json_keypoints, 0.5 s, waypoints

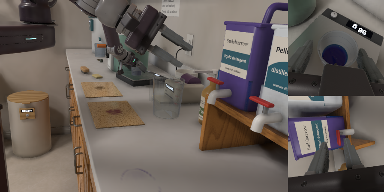R 650 58 286, 78 39 -49, -32 -41 -85, 32. L 151 778 76, 13 82 -55, 99 -17 -1, 94. Camera 842 -507 369, -42 86 -30, 89 46 5
{"right": {"points": [556.1, 11.7, 344.5, 658.5, 69.2, 308.5, 641.5, 47.6, 263.8]}, "left": {"points": [134.7, 679.4, 142.5, 207.1, 768.8, 76.0, 94.6, 787.6, 76.7]}}

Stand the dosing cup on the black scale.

{"right": {"points": [555.9, 11.1, 344.5, 658.3, 68.7, 308.6, 641.3, 47.2, 263.9]}, "left": {"points": [121.8, 601.6, 204.8, 194.2, 691.0, 138.3, 81.7, 709.9, 139.0]}}
